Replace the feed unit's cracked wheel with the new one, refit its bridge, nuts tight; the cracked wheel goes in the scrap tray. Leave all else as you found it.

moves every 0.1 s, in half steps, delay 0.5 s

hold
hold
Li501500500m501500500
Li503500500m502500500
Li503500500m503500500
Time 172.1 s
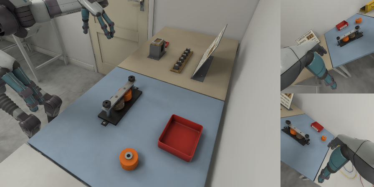C543 R414577331500600499592500460119t521486652i530630654m506630655e280504308 L445580450500600500408500540119t522514652i530370654m506370654e427568568

hold
hold
hold
Li501500500
hold
hold
Ri501500500m501500500
Ri503500500m502500500
Rm503500500
Ri503501500
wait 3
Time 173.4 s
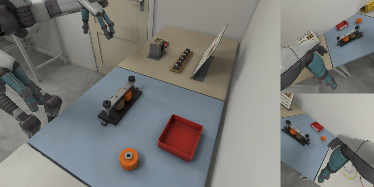C543 R414577331500600499592500460119t521486652i530629654m506630655e280504308 L445580450500600500408500540119t522514652i534371654m509370654e427568568

hold
B504502498
B515506494
B529512489
B541517484
B549521480
B553522478
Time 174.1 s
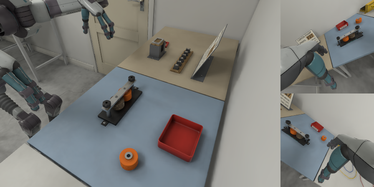C543 R414577331500600499592500460119t521486652i534630654m509630655e280504308 L445580450500600500408500540119t522514652i534371654m509370654e428568568

B552521479
B547519482
B537515485
B523510490
B509504496
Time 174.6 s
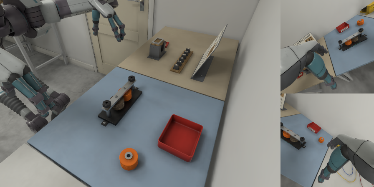C543 R430577322500600499589500454119t521486652i534630654m509630655e294504308 L468580439500600500411500546119t522514652i534371654m509370654e457568558

hold
hold
hold
hold
hold
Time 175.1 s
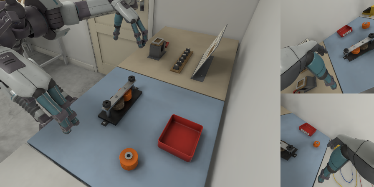C543 R443577315499600500587501450119t521486652i534630654m509630655e305504307 L486581430499600500413500550119t522514652i534371654m509370654e480568549

hold
hold
hold
hold
hold
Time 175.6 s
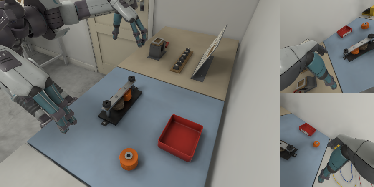C543 R441577315500600499587500450119t521486652i534630654m509630655e305504307 L485580430500600500413500550119t522514652i534371654m509370654e479568550

hold
R497498497
R494496494500502500500
R490494488499504498500
R489494485501504498500
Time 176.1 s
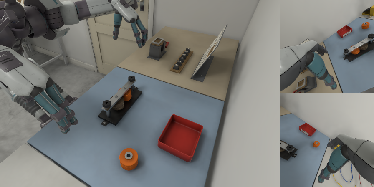C543 R441577315500600499587500450119t521486652i534630654m509630655e305504307 L485580430500600500413500550119t522514652i534371654m509370654e480568550

R486492483501504498500
R483492480499506498500
R480490477499508498500e476504503
R477490474501508498500e471506502
R475488472501508498500e468510499
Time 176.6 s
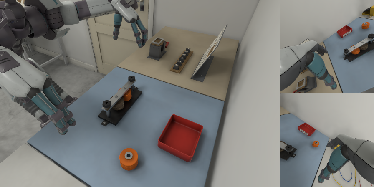C543 R439576313501600500586499448119t521486652i534630654m509630655e302506307 L485580430500600500413500550119t522514652i534371654m509370654e480568550

R472490469501510498500e466516498
R469490468501510498500e464518499
R469490466503510495500e460520500
R467490466503510495500
R462492466503512497500
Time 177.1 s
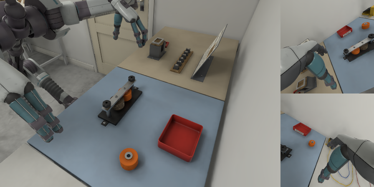C543 R434573307503600500582497443119t521486652i534630654m509630655e295508306 L485580430500600500413500550119t522514652i534371654m509370654e480568550

R462494466503512497500
R462496466505512494500e460532498
R463496467505512494500e456534499
R461498468505512494500e461540497
R463502469507510496500e461544495
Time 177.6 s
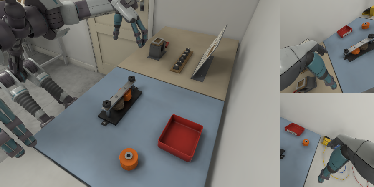C543 R425570298508600503576496435119t521486652i534630654m509630655e284515305 L485580430500600500413500550119t522514652i534371654m509370654e480568550

R466504473507510496500e465542496
R467508475507510496500e469546495
R468510478509510495500e470554492
R473512479509510495500e474556491
R476516482509508495500e481556491
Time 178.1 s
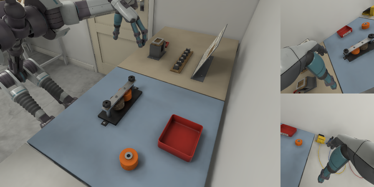C543 R415570289514599507568496427119t521486652i534630654m509630655e273526304 L485580430500600500413500550119t522514652i534371654m509370654e480568550

R481518487509508495500
R487518491511506495500
R492518494511504495500
R498520499509504495500e500566485
R501520504509502495500e508564485
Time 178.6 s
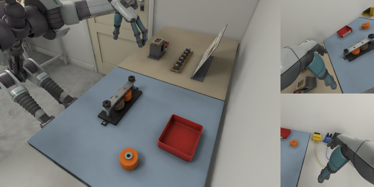C543 R408572283520597513561498421119t521486652i534630654m509630655e265542302 L484580430500600500413500550119t522514652i534371654m509370654e480568550

R508520506510500497500e512562484
R513520509510500497500e521564481
R519522513510500497500
R522520518510498497500e534560481
R525520521508498500500e540558479
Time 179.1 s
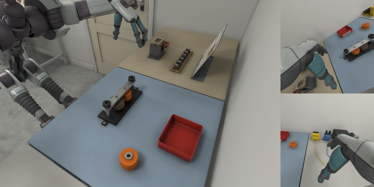C543 R405577282526594521557502418119t521486652i534630654m509630655e265559298 L484580430500600500413500550119t522514652i534371654m509370654e480568550

R530520524507498502500e548550479
R535518527505496503500e552544480
R536518529505496503500e553542482
R537516533503496503500e555534483
R540514534501494504500e560526484
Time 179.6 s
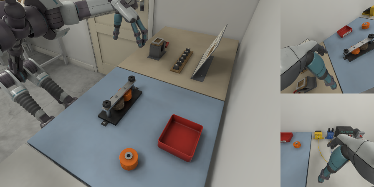C543 R411583287528591530558509419119t521486652i534630654m509630655e272575294 L485580430500600500413500550119t522514652i534371654m509370654e480568550

R542512535502494506500e562522483
R541510538502494506500e562518485
R541506540498494507500e560512486
R542502541495494506500e567506488
R542500541495494506500e564502489
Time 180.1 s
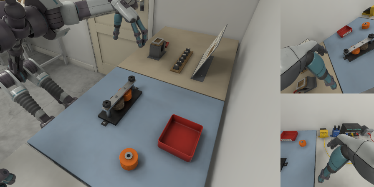C543 R420587294525590535560513421119t521486652i534630654m509630655e287585289 L485580430500600500413500550119t522514652i534371654m509370654e480568550

R540498542495494506500e564496491
R538494543494494506500e567490492
R536492543492494507500e560488492
R534492542491494505500e564484497
R531490541491494505500e560482498
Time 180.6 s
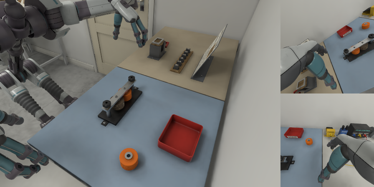C543 R432589306517592535564516425119t521486652i534630654m509630655e304588285 L485580430500600500413500550119t522514652i534371654m509370654e480568550

R531488539491496505500e558476499
R528486537489496505500e556474499
R526486536489496505500e548472500
R523486535489496505500e544470501
R520486531489496504500e543470504
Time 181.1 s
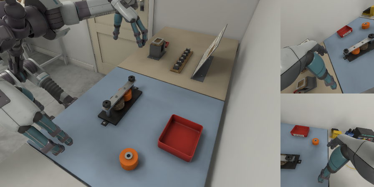C543 R440588316511595529567514427119t521486652i534630654m509630655e321584284 L485580430500600500413500550119t522514652i534371654m509370654e480568550

R520486530489498504500e541470504
R517486528489498504500e542470506
R516486526490498503500e535470506
R514488525490498503500e533472506
R510486520490500503500e531474507
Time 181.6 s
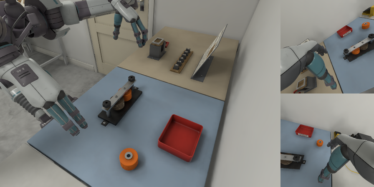C543 R447584325505598520569511428119t521486652i534630654m509630655e335576284 L485580430500600500413500550119t522514652i534371654m509370654e480568550

R510488518490498503500e527476506
R509488516492498502500e523480506
R509492516492500502500e520482504
R507492515492500500500e519478507
R505492511494500500500e512480505
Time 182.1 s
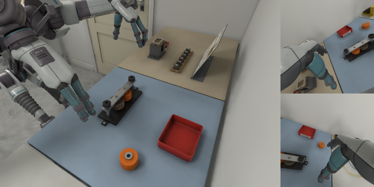C543 R451581332502599510570506429119t521486652i534630654m509630655e344569286 L485580430500600500413500550119t522514652i534371654m509370654e480568550

R504492507496500501500
R504496505496500501500
R504496505
hold
hold
